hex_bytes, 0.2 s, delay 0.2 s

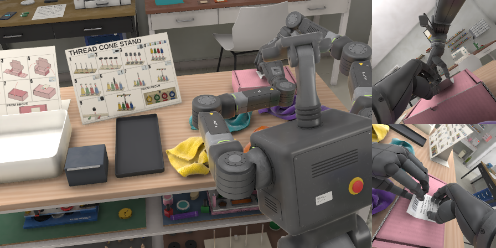R 296 768 1514, -2 99 -12, -100 -1 7, 28, tips 15 25 125, 21 69 126, 4 69 125, -12 69 122, -28 71 110. L 301 744 1454, -7 57 82, 5 82 -57, 18, tips 15 -29 124, 21 -62 126, 4 -62 126, -13 -62 122, -27 -65 109. Base. Camera 856, -3 56 83, 100 5 0

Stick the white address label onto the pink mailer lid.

800800800800800800B0A7F37F27F08008008008008008008008008008008008008008377EA800800800AFB7FD8298038007EF8007FF7EE8008017ED7FC8027ED800800800800
